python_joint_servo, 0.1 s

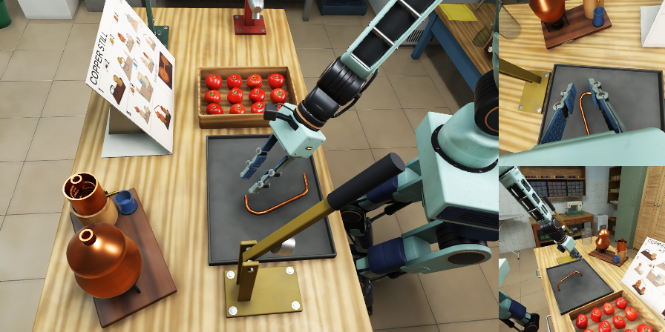R joints 12 21 27 132 119 4 37, 502 163 960, 46 32 -83, 57 -82 1, 32. Torso joints 374. Base. Camera 479 588 1597, 5 -58 -81, -98 -17 6
arm.servo_j([0.208, 0.361, 0.468, 2.301, 2.085, 0.078, 0.650])
arm.gripper.move(0.032)
torso.move(0.374)
base.move(0.000, 0.000, 0.000)

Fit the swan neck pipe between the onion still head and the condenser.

arm.servo_j([0.135, 0.310, 0.357, 2.429, 2.116, 0.163, 0.580])
